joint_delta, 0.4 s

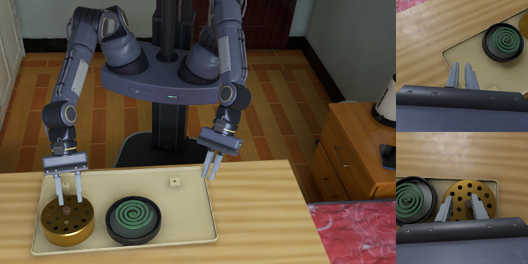R joints -16 67 -28 48 31 34 142, 782 -105 874, 57 25 -78, 40 -92 0, 36. L joints -18 43 -39 83 46 30 117, 662 247 920, 57 -18 -80, -30 -95 0, 11. Torso joints 461. Base. Camera 1510 274 1798, -76 -6 -65, -14 99 7

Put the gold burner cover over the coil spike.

R510510495497503489508500 B500500500
